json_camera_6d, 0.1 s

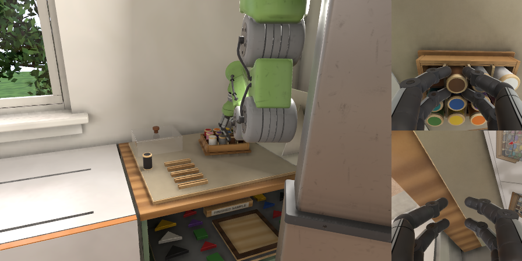R 573 -10 1216, -13 80 58, -99 -14 -3, 24, tips 18 -20 147, 18 20 147, -18 20 147, -18 -20 147. L 146 20 1123, -4 91 41, -99 3 -16, 15, tips 19 15 148, 18 -16 148, -18 -16 146, -18 16 147. Base. Camera 494, 1 -94 -35
{"right": {"position": [0.573, -0.010, 1.216], "rotation": [-0.056, 0.582, -0.811, -0.989, -0.142, -0.034], "gripper": 0.024, "thumb": [0.018, -0.020, 0.147], "index": [0.018, 0.020, 0.147], "middle": [-0.018, 0.020, 0.147], "ring": [-0.018, -0.020, 0.147]}, "left": {"position": [0.146, 0.020, 1.123], "rotation": [0.162, 0.414, -0.896, -0.986, 0.032, -0.164], "gripper": 0.015, "thumb": [0.019, 0.015, 0.148], "index": [0.018, -0.016, 0.148], "middle": [-0.018, -0.016, 0.146], "ring": [-0.018, 0.016, 0.147]}, "base": [0.000, 0.000, 0.000]}

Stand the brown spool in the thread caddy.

{"right": {"position": [0.573, -0.010, 1.216], "rotation": [-0.055, 0.582, -0.811, -0.989, -0.141, -0.034], "gripper": 0.023, "thumb": [0.018, -0.020, 0.146], "index": [0.018, 0.020, 0.147], "middle": [-0.018, 0.020, 0.147], "ring": [-0.018, -0.020, 0.147]}, "left": {"position": [0.146, 0.014, 1.120], "rotation": [0.163, 0.414, -0.896, -0.986, 0.033, -0.164], "gripper": 0.026, "thumb": [0.019, 0.021, 0.147], "index": [0.018, -0.021, 0.147], "middle": [-0.018, -0.023, 0.147], "ring": [-0.018, 0.021, 0.147]}, "base": [0.000, 0.000, 0.000]}
